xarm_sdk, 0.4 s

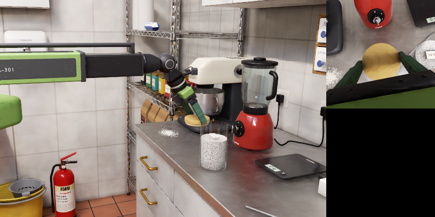R 633 602 151, 37 38 -85, 72 -69 0, 98. Camera 1018 -654 504, -38 89 -24, 92 39 2
arm.set_servo_cartesian([632.9, 601.7, 151.0, 179.7, -32.2, 46.3])
arm.set_gripper_position(755)

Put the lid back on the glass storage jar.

arm.set_servo_cartesian([633.1, 602.1, 198.3, 179.8, -31.9, 46.3])
arm.set_gripper_position(677)
